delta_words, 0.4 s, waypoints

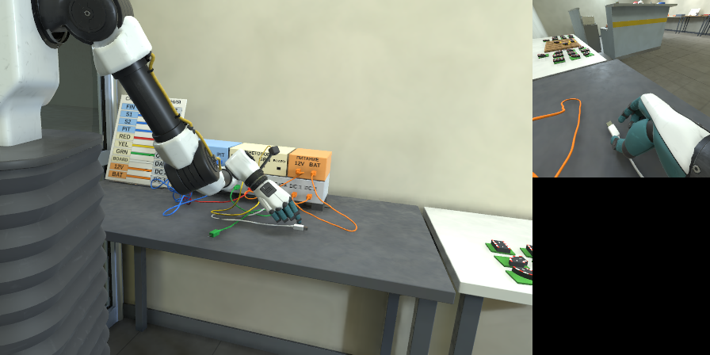R 103 357 1041, 55 79 27, 44 0 -90, 16, tips 15 25 124, 15 69 125, 6 43 74, -10 40 66, -22 39 60. Base. Camera 395, 1 23 97, 100 -6 0

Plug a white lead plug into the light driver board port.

R right 5 down 22 away 4 tipaway 0t500500500i499500499m500500500r500500500l500500500 B500500500
